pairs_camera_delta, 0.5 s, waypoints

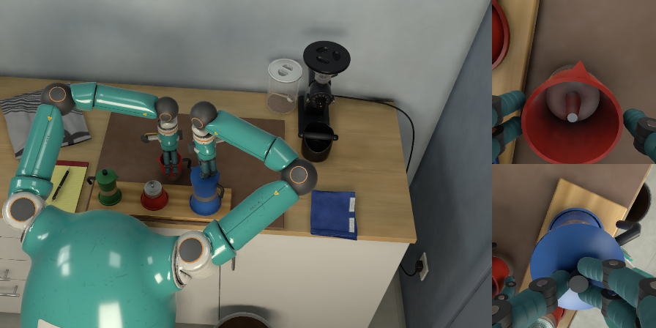R -121 16 1731, -4 62 78, 39 73 -56, 4, tips 0 -11 146, 12 11 146, -12 10 146. L -241 -13 1890, -4 63 78, -15 -77 62, 78, tips 0 48 145, 12 -47 147, -12 -47 147. Base. Camera 1551, 4 -62 -78

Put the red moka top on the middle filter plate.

R: position x=+0 y=+0 z=+0 rotation rx=+0.0 ry=+0.5 rz=+0.7 grip=+2 thumb thumb_x=+0 thumb_y=-2 thumb_z=+0 index index_x=+0 index_y=+2 index_z=+0 middle middle_x=+0 middle_y=+1 middle_z=+0 | L: position x=+0 y=+0 z=+0 rotation rx=+0.0 ry=+0.5 rz=+0.6 grip=-28 thumb thumb_x=+0 thumb_y=-13 thumb_z=+0 index index_x=+0 index_y=+12 index_z=+0 middle middle_x=+0 middle_y=+12 middle_z=+0 | base forward=+0 left=+0 turn_left=+0.0
